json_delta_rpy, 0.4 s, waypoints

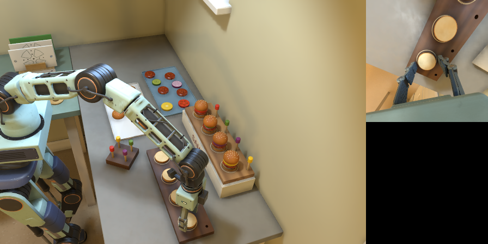R 582 -351 53, 1 0 -100, 59 81 0, 68. Base. Camera 426 -918 1044, 15 71 -69, 99 -16 4

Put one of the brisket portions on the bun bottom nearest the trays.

{"arm": {"position": {"x": -1.1, "y": 58.0, "z": 21.4}, "rotation": {"roll": 0.0, "pitch": 0.1, "yaw": 0.0}}, "base": {"forward": 0.0, "left": -0.1, "turn_left": 0.0}}
